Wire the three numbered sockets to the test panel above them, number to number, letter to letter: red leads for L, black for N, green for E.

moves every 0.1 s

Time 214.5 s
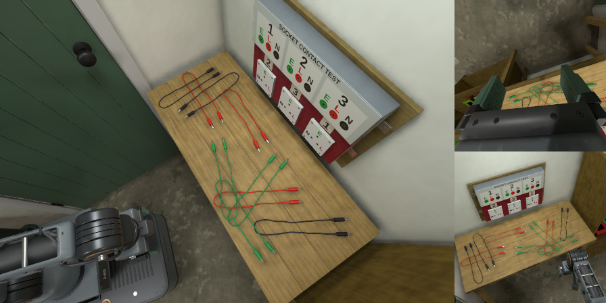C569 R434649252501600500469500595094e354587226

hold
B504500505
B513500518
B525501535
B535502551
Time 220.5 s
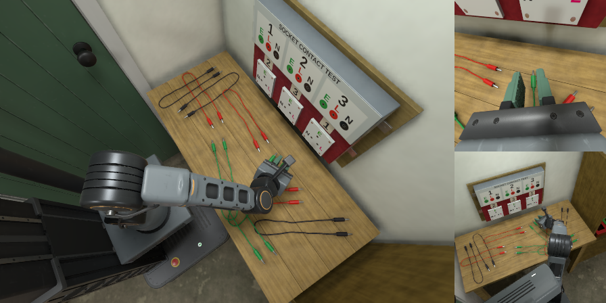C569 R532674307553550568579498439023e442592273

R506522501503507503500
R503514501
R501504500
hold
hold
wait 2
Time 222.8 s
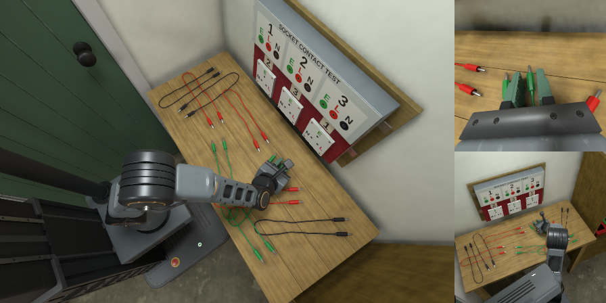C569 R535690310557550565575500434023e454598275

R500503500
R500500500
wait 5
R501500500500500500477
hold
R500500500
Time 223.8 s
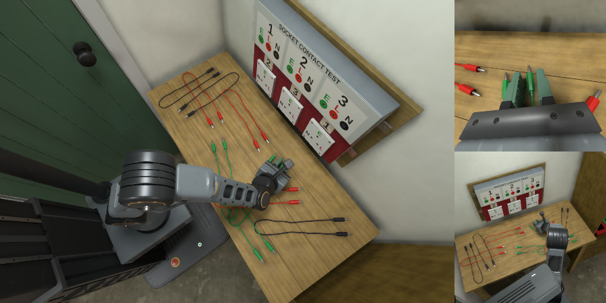C569 R535690310557550565575500434023e454598275

hold
hold
hold
hold
hold
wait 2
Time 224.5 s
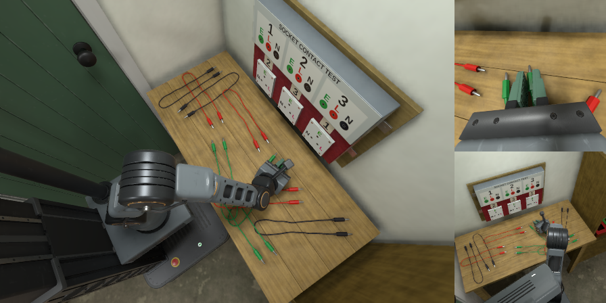C569 R535690310557550565575500434011e454598275

R501488497500501501500
R502477493499504502500
R504474481498512504500
R508477468496519507500
R509481459495524509500
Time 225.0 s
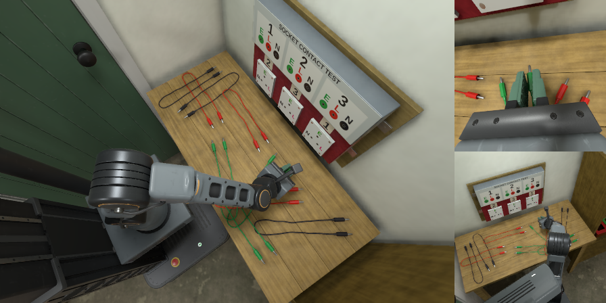C569 R538679300565558550559502420011e444593274

R509486455495527509500
R509490453495529508500
R508494452495529507500
R506497455496527504500
R505499459496524501500
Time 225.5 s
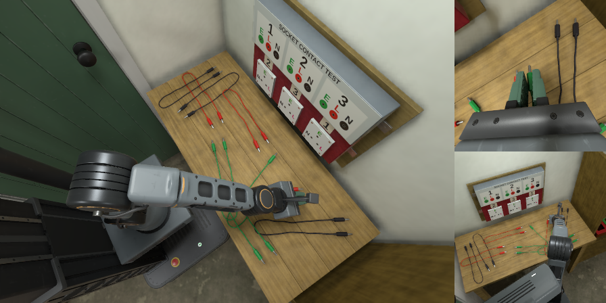C569 R542674275573568508512500401011e438590273

R503502465497521500500
R501504474498516500500
R501504480498512499500
R501503481498510497500
R500503481498510496500
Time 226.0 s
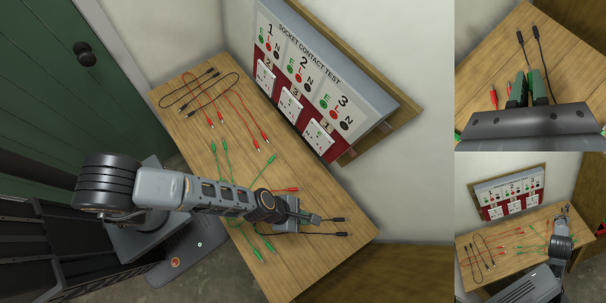C569 R544676261574566486485496401011e440591272

R500504480499511497500
R500509470498517494500
R499515458497523490500
R498520458498522489500
R498523466498518490500
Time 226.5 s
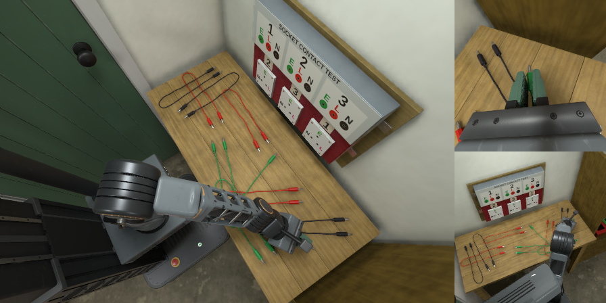C569 R544683243574554459452498412011e447595270

R499522479499511493500
R499519492499505497500
R499511498
R500504500500500500500
hold
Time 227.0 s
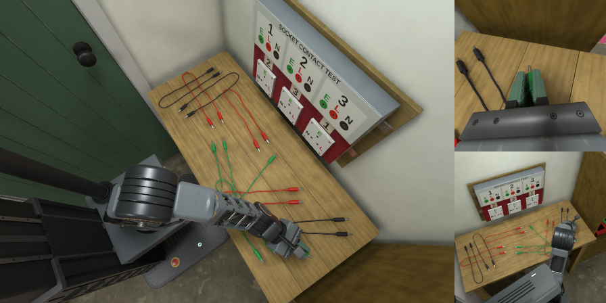C569 R544689239573550453446500416011e454599269

hold
R500500500500500500510
R500500500500500500508
hold
hold
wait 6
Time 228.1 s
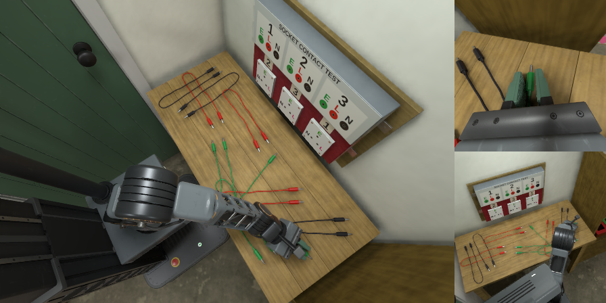C569 R544690239573550453446500416019e454599269

R499488502
R499476506500498500500
R496470521500493500500
R493470537500488500500
R489474551500484500500
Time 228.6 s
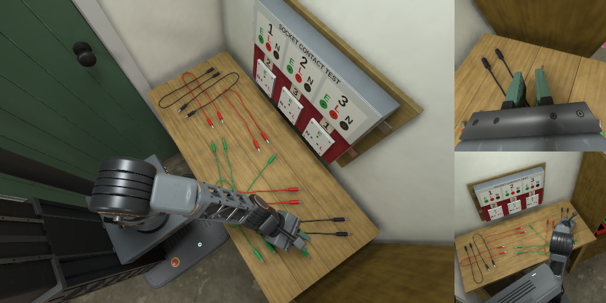C569 R542678248577550460454500411019e443593271

R488481560500482500500
R490492560501482500500
R494504553501483500500
R499516534500489500500
R503522515
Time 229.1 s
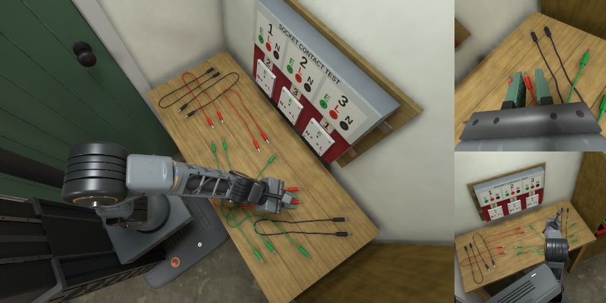C569 R536676276585550484482500402019e436590276

R504515504
R502506501500499500500
hold
hold
R506506500500500501504
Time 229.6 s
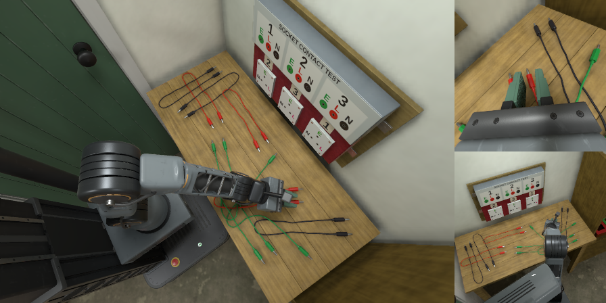C569 R537680277586550485483500401019e440591277

R511513500
R510520500500501500500
R505520500
R502517501
R500511500
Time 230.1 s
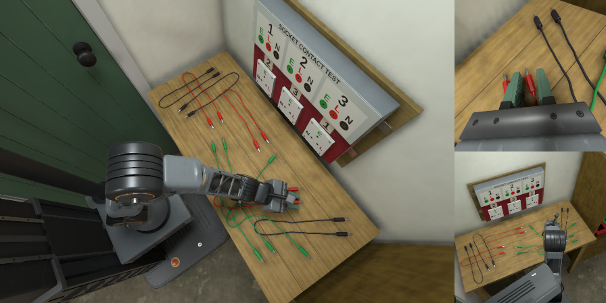C569 R541689277585550485482500402023e449596278

R499506500
hold
hold
R500503500500500501476
hold
hold
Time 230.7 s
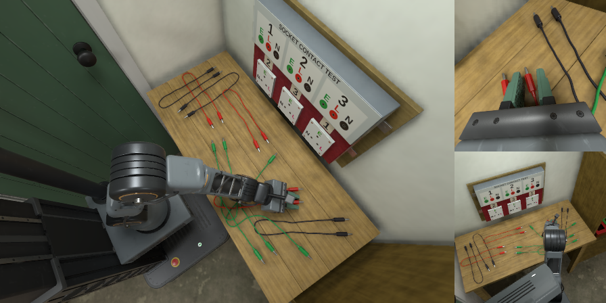C569 R541690277586549485482500402023e450596278

hold
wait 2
R500503500
hold
hold
R499493499500501501500
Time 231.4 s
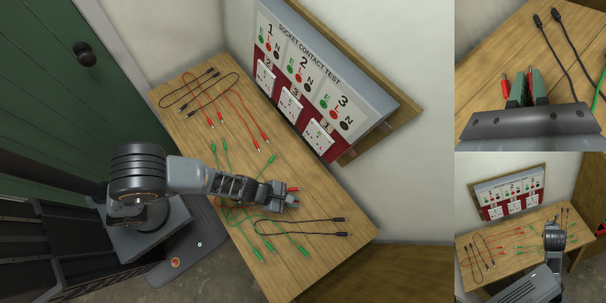C569 R541689277585550484482500402011e450596278

R498482495500502501500
R494474483501507500500
R489474468501513500500
R484479455500519499500
R480486445499524499500
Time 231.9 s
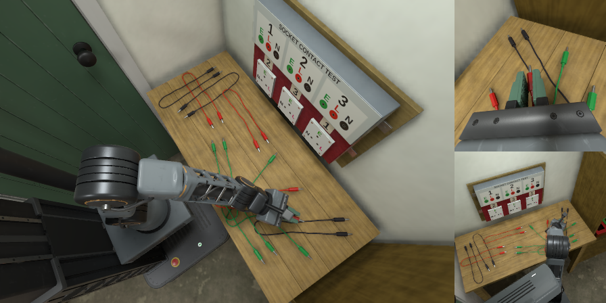C569 R536677261580549466460501408011e439591275

R478494440499527500500
R478501440500527501500
R479509443500526501500
R480516447500524501500
R484521458499520501500
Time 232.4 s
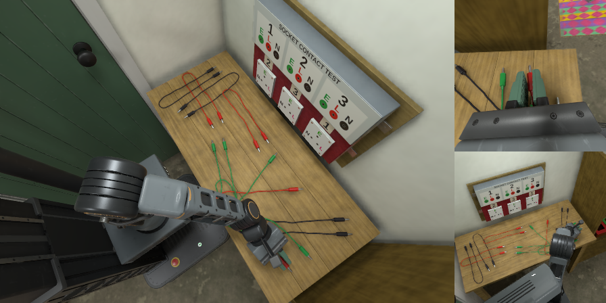C569 R526681230555550434423501436011e441592270

R488524471499515501500
R494521485500508500500
R498516495
R499509499
R500503500
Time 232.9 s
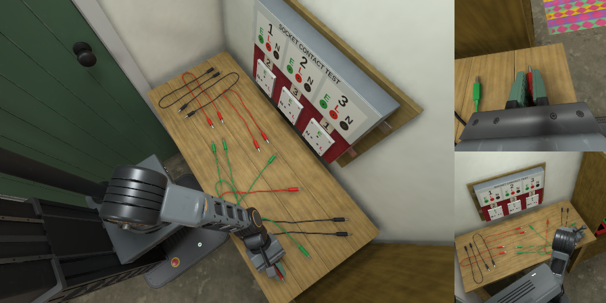C569 R524689224548551428417500444011e450596267

hold
hold
R500501500499500500510
R500500500499500500509
hold
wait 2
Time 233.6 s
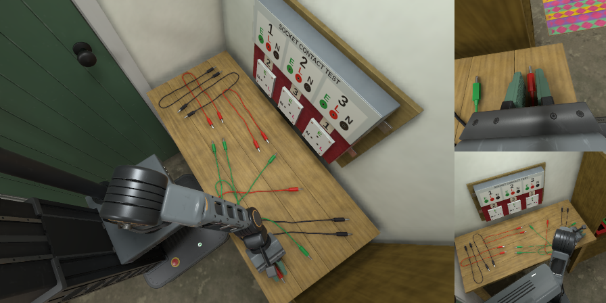C569 R524689224548550428417500444020e450596268

hold
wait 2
R500490502500498500500
R501479507501496501500
R502474518502489503500
R504475529502482505500
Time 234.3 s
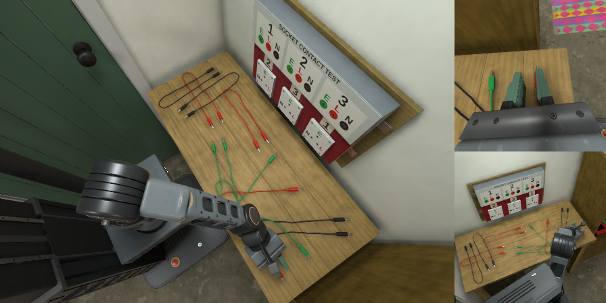C569 R524681230555553435424498435020e442592269

R504477538503477506500
R504480543504474507500
R503484545504473507500
R503486547504472506500
R502489546504472505500
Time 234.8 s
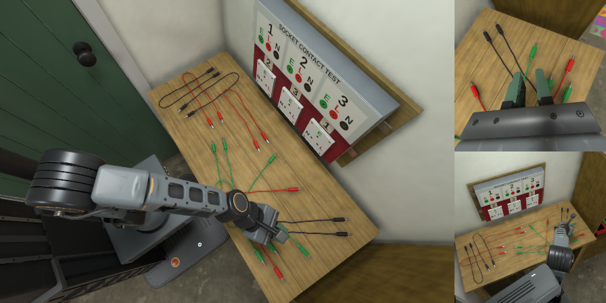C569 R525671254571564470465496406020e424587272

R502491547504471504500
R502493547503471502500
R501495547503472500500
R500498546504472499500
R500499545504473498500
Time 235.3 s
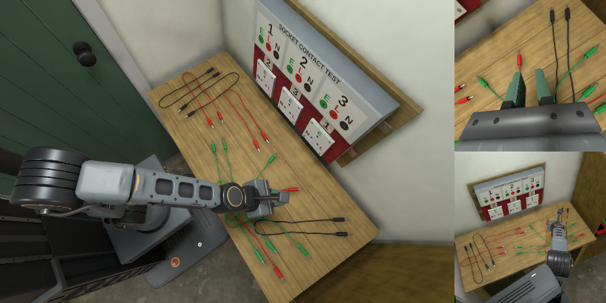C569 R524668279574566513517501402020e418586273

R501501545504473496500
R500503545504472495500
R500506545504472493500
R500509544504473492500
R500513541503475493500
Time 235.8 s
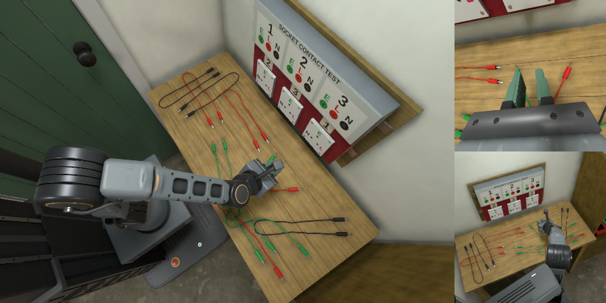C569 R524671304564556553563501423020e426587274

R500517536503478494500
R501522526503485496500
R503524515502492498500
R502516506
hold
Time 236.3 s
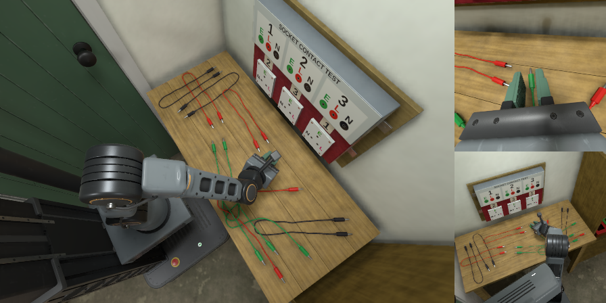C569 R524680314555551566577500436020e440591276

R500501500500500500500
hold
hold
R502505504
R504512509500501500500
